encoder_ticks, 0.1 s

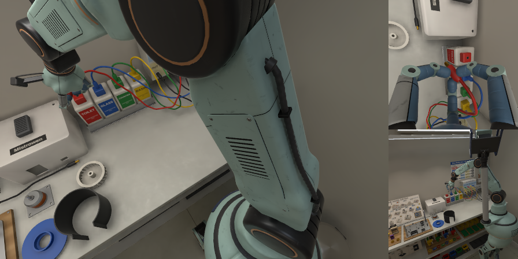R joints -26 22 92 1 33 53, 560 287 269, 40 25 -88, 83 -51 23, 13, tips 0 -14 132, 14 6 132, -14 6 132. Torso joints 307. Base. Head -32 58. Camera 28 174 695, 45 -28 -85, -53 -85 0
1750,2294,3097,2064,2424,2650,13,0,-14,132,14,6,132,-14,6,132,307,0,0,2048,1685,2707

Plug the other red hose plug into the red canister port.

1727,2345,3030,1878,2425,2724,0,0,-14,132,1,4,124,-1,5,123,307,0,0,2048,1685,2707
